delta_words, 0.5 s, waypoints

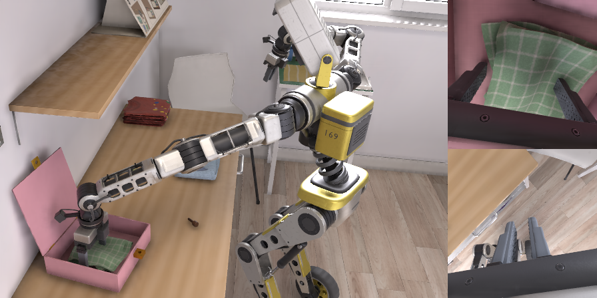R 231 752 1802, -25 95 17, 58 0 81, 18. L -317 984 979, -3 100 1, 25 0 97, 96. Base. Camera 1002, 3 53 85, 100 -6 0

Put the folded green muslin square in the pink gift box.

R right 0 L up 20 tipnear 1 cw 1 close 1 B500500500
